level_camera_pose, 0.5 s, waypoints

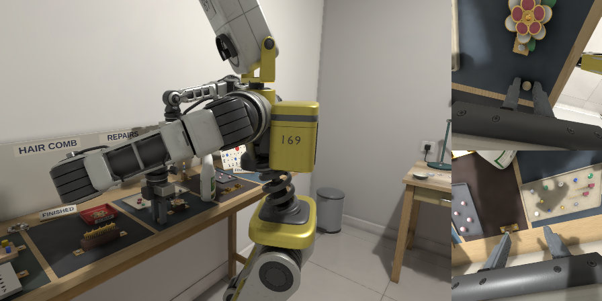R -209 258 1070, 0 100 0, -67 0 -74, 59. L -208 403 766, 0 100 0, 77 0 -63, 23. Base. Camera 417, 0 24 97, 100 0 0
R448565517500600500433500426059 L448601441500600500577500437023 B500500500

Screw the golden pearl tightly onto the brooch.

R447565517 L448601441500600500577500437015
